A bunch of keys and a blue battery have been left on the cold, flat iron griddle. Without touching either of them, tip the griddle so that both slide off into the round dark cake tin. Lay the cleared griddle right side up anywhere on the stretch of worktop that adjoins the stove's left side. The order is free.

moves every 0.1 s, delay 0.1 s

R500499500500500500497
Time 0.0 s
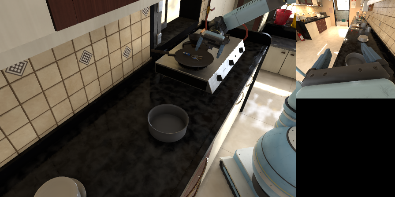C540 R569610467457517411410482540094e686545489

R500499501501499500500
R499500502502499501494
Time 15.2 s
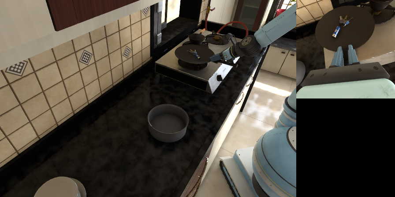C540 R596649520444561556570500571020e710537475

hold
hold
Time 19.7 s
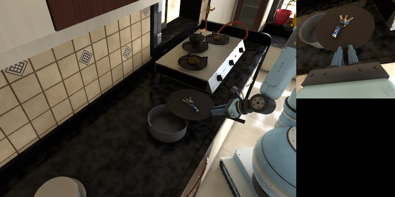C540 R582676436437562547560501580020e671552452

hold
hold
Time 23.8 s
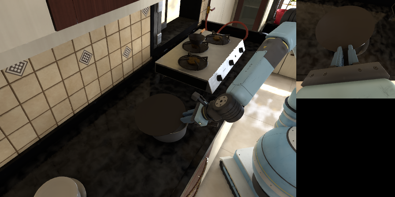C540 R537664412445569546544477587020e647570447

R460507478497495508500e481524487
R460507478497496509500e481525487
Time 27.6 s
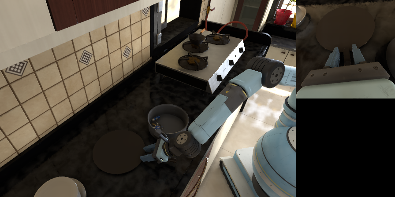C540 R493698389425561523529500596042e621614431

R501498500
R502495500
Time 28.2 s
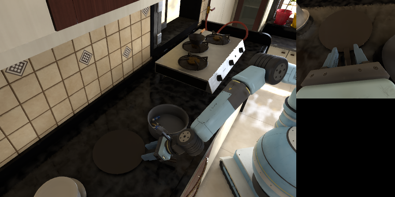C540 R496692388424561523529500596054e623610431

R517464495
R517465495
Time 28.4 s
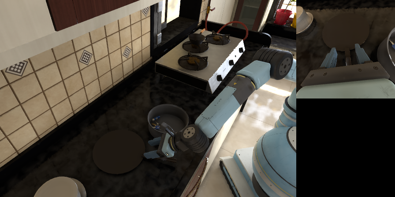C540 R499685387424561523529500596058e625604431

R514470496
R509480497
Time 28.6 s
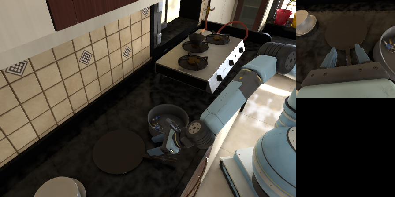C540 R503678386424561523529500596058e629598432

R505490499500500500503
R502495500
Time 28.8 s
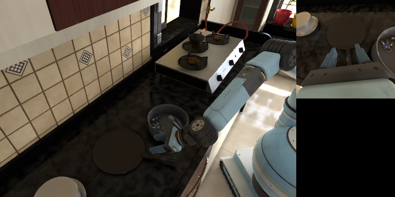C540 R504674385424561523529500596058e631595433

hold
hold
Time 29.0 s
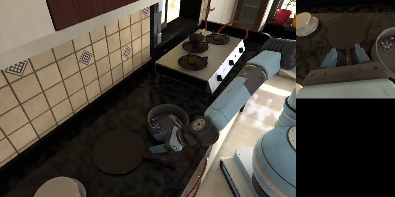C540 R505674385424561523529500596058e631594433

R500499500500500500503
R500499500500500500503
hold
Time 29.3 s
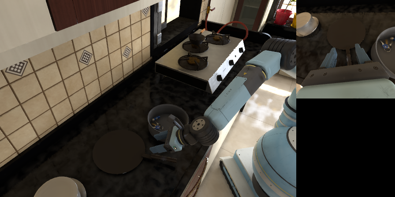C540 R505674385424561523529500596061e631594433

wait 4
R501500499
hold
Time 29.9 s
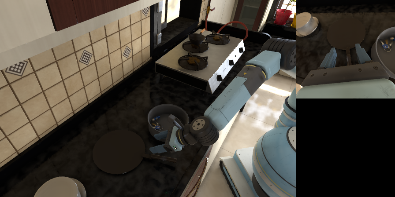C540 R505674385424561523529500596061e631594433

hold
hold
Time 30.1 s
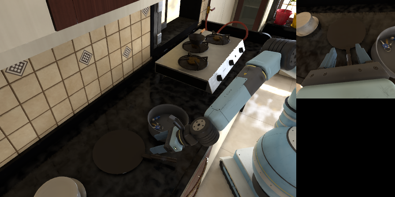C540 R505674385424561523529500596061e631594433

hold
hold
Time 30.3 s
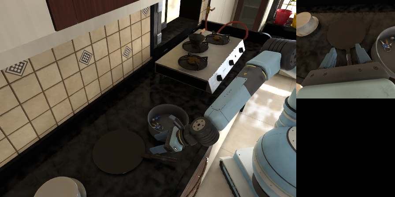C540 R505674385424561523529500596061e631594433

hold
hold
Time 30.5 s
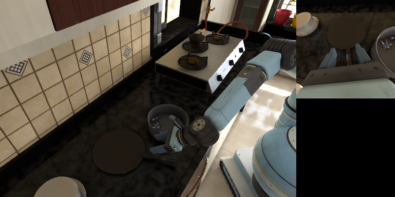C540 R505674385424561523529500596061e631594433

hold
hold
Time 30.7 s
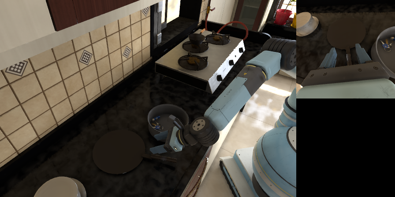C540 R505674385424561523529500596061e631594433

done
